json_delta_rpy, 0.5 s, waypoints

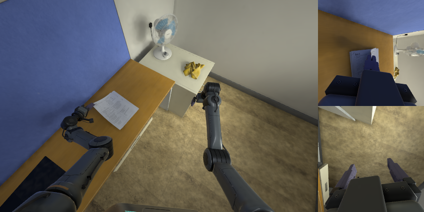R 584 -265 131, 0 0 -100, 0 -100 0, 94. L 536 539 97, 83 -10 -54, 42 -53 74, 2. Base. Camera 220 4 867, 41 3 -91, 7 -100 0

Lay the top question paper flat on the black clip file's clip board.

{"right": {"position": {"x": 0.1, "y": 0.1, "z": 0.0}}, "left": {"position": {"x": 0.3, "y": 0.3, "z": -0.1}, "grip": 0.00}, "base": {"forward": -14.9, "left": 8.1, "turn_left": 0.0}}
